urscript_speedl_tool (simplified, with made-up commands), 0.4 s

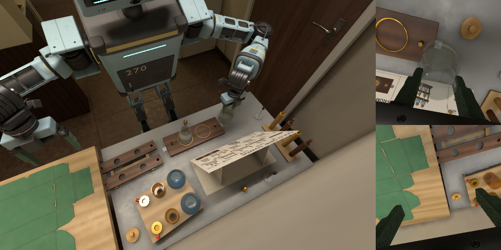R -405 500 200, 7 98 -16, 90 1 43, 110. L 211 708 520, 1 100 -1, 90 0 43, 47. Base. Camera 1604, 0 86 52, 100 0 0

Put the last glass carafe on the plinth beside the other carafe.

right: speedl(in_tool([0.000, 0.000, 0.000, 0.00, 0.00, 0.00]), a=5)
right: rq_move(0)
left: speedl(in_tool([0.026, -0.209, -0.001, 0.00, -0.04, 0.00]), a=5)
left: rq_move(169)
set_base([0.000, 0.000, 0.000])
